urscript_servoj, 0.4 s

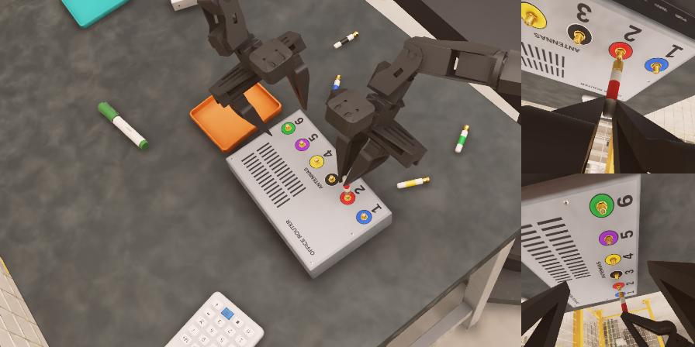R joints 25 37 68 33 67 -80, 519 -141 116, -4 53 -85, -100 -7 1, 66. L joints 58 57 36 -43 72 76, 508 -6 108, 69 11 -72, -15 99 0, 7. Camera 708 358 916, -11 -48 -87, -83 53 -18
servoj([0.4411, 0.6422, 1.1831, 0.5691, 1.1663, -1.3876]) # right
rq_move(2) # right
servoj([1.0173, 1.0016, 0.6284, -0.7418, 1.2510, 1.3193]) # left
rq_move(227) # left

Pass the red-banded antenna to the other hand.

servoj([1.0121, 0.9907, 0.6756, -0.7431, 1.2114, 1.3444]) # left
rq_move(244) # left
